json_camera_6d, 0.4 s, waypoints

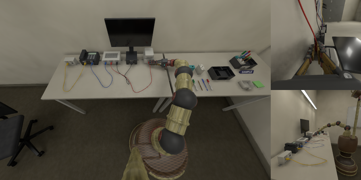R 177 -306 1036, -97 -5 23, -18 -48 -86, 8. Base. Camera 803, 0 -48 -88
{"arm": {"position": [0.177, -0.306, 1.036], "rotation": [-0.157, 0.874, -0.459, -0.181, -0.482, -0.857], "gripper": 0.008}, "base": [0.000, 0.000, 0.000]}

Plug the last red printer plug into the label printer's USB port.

{"arm": {"position": [0.177, -0.305, 1.038], "rotation": [-0.170, 0.871, -0.460, -0.188, -0.487, -0.853], "gripper": 0.023}, "base": [0.000, -0.001, 0.000]}
